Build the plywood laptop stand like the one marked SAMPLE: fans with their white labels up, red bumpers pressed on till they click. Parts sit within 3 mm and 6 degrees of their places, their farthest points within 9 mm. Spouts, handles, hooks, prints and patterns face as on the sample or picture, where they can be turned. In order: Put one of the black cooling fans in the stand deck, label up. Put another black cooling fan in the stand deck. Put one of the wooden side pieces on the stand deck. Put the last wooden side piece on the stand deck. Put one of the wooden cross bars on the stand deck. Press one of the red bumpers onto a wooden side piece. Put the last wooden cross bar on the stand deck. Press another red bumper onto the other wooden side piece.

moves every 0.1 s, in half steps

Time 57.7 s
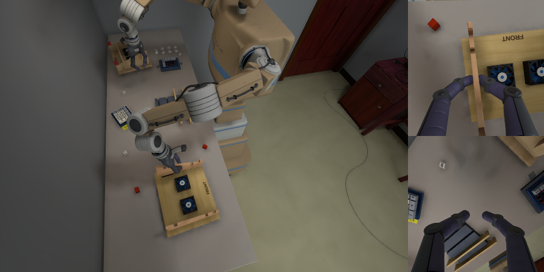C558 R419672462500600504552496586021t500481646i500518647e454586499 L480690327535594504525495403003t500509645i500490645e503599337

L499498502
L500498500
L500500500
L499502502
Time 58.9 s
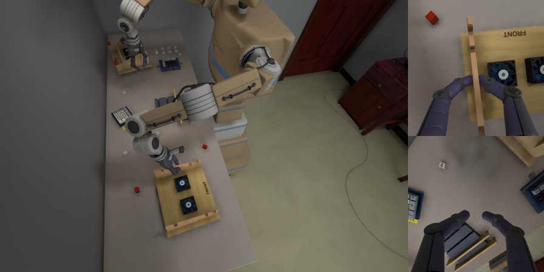C558 R419672462500600504552496586021t500481646i500518647e454586499 L478693326535594504526494404003t500509645i500490645e501602340

L505514503
L505514503
L503512502
hold
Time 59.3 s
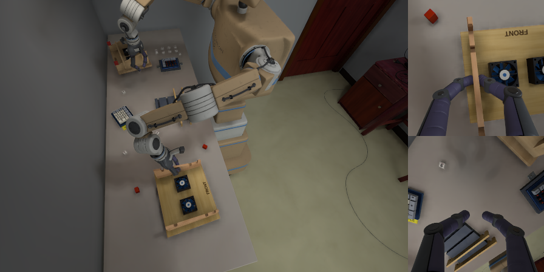C558 R419672462500600504552496586021t500481646i500518647e454587499 L478693327535594504527494404002t500510645i500491645e501603339

hold
L504508500t500484492i500523488
L504504500t500494498i500508497
L504500500t500501500i500499500
L505496503t500503500i500497500
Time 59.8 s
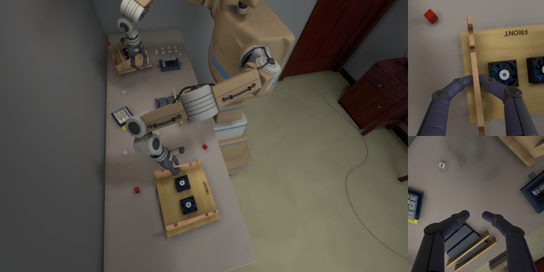C558 R419672462500600504552496586021t500481646i500518647e454587499 L478694326535594504526494404006t500511646i500489645e501603339

L505482503t500505500i500496500
L505464508502502501500t500507500i500493501
L503450530504512505500t500506500i500493501
L500448556508526507500i500496501
